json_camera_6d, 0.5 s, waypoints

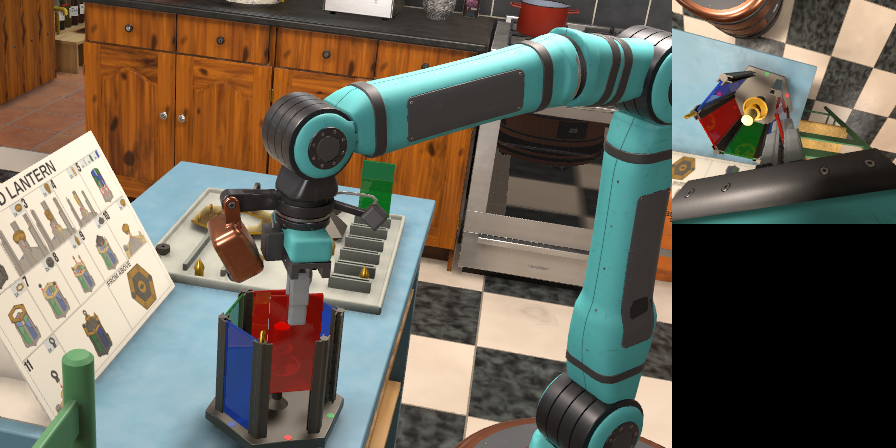R -49 107 1068, -8 92 39, 25 40 -88, 4. Camera 731, 8 -91 -39
{"arm": {"position": [-0.049, 0.107, 1.068], "rotation": [0.964, -0.029, 0.263, 0.252, 0.401, -0.881], "gripper": 0.004}}

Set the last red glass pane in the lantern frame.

{"arm": {"position": [-0.054, 0.165, 1.093], "rotation": [0.965, -0.033, 0.261, 0.252, 0.401, -0.881], "gripper": 0.000}}
